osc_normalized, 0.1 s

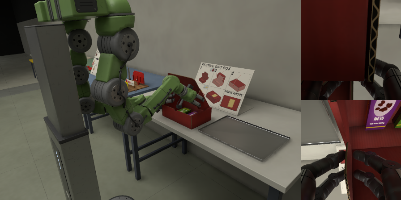R 574 -143 144, 79 -2 -61, 5 100 3, 8, tips 18 -13 146, 18 11 146, -18 11 146, -18 -11 146. L 585 89 118, 99 -2 -11, 3 100 2, 0, tips 18 8 146, 18 -5 145, -18 -5 145, -18 8 146. Base. Camera -281 -884 598, 54 76 -36, 80 -60 -7

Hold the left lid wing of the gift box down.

[-0.007, 0.003, 0.002, 0.000, 0.000, 0.000, 0.57, 0.000, -0.045, 0.006, 0.000, 0.038, 0.006, 0.000, 0.038, 0.006, 0.000, -0.042, 0.004, 0.000, 0.000, 0.000, 0.000, 0.000, 0.000, 1.00, 0.000, 0.000, 0.000, 0.000, 0.000, 0.000, 0.000, 0.000, 0.000, 0.000, 0.000, 0.000, 0.000, 0.000, 0.000]
